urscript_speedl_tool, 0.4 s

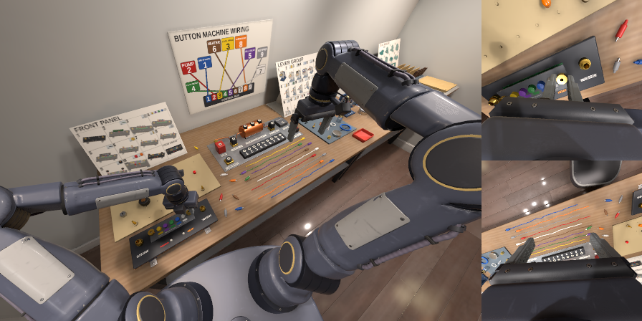R 222 350 423, 0 100 0, -95 0 -31, 110. L -212 623 270, 0 100 0, 100 0 5, 21. Base. Camera 705, 0 75 66, 100 0 0

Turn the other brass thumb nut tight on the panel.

speedl(in_tool([0.000, 0.000, 0.000, 0.00, 0.00, 0.00]), a=5) # right
rq_move(0) # right
speedl(in_tool([0.000, -0.001, 0.000, 0.00, -0.02, 0.30]), a=5) # left
rq_move(255) # left
set_base([0.000, 0.000, 0.000])
